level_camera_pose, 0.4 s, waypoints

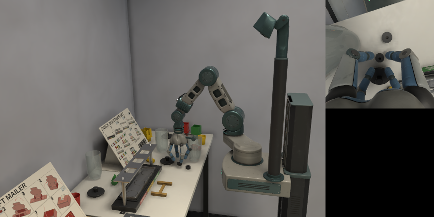R 68 800 1720, 0 100 0, -97 0 -25, 48, tips 0 -33 157, 34 0 158, 0 34 158, -34 0 158. Base. Camera 851, -1 28 96, 100 4 0
R517700680500600500403500475048t500500500i500500500m500500500r500500500 B500500500

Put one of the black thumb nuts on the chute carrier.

R517708680500600500403500475048
